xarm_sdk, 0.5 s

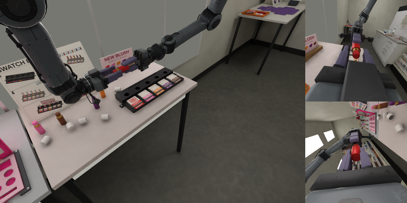R 219 277 235, -1 100 0, 0 0 -100, 26. L 219 328 235, -1 -100 1, -100 1 0, 46. Base. Camera -345 612 598, 56 -49 -67, -68 -73 -4
right.set_servo_cartesian([219.1, 277.5, 234.9, -90.2, 0.2, 0.5])
right.set_gripper_position(238)
left.set_servo_cartesian([219.3, 327.6, 235.0, -13.0, -89.6, 102.4])
left.set_gripper_position(418)
base.move(0.0, 0.0, 0.0)

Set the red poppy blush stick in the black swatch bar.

right.set_servo_cartesian([219.1, 277.7, 235.0, -90.2, 0.2, 0.5])
right.set_gripper_position(0)
left.set_servo_cartesian([218.8, 304.7, 235.2, -8.5, -89.6, 98.0])
base.move(-0.1, 0.0, 0.0)
